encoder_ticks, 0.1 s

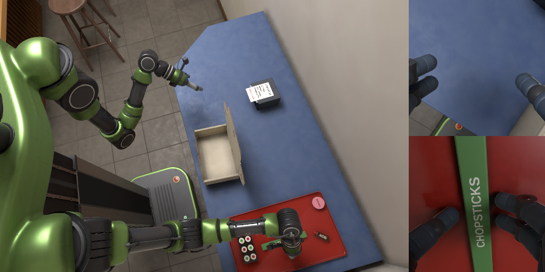R joints 10 24 76 -39 -91 -105, 609 -380 22, 0 0 -100, -2 100 0, 35, tips 0 -26 146, 12 26 147, -12 26 147. L joints 36 -8 140 51 -100 99, 439 348 190, 48 14 -87, 49 -86 13, 76, tips 0 47 145, 12 -46 147, -12 -46 147. Torso joints 664. Base. Camera 411 -268 1137, 1 35 -93, 96 -26 -9
2157,2326,2914,1604,1010,859,35,0,-26,146,12,26,147,-12,26,147,2458,1963,3643,2627,906,3178,76,0,47,145,12,-46,147,-12,-46,147,664,0,0,2048

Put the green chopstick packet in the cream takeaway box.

2158,2327,2899,1605,1019,866,20,0,-21,146,12,20,147,-12,20,147,2454,1964,3642,2625,907,3180,76,0,47,145,12,-46,147,-12,-46,147,664,0,0,2048
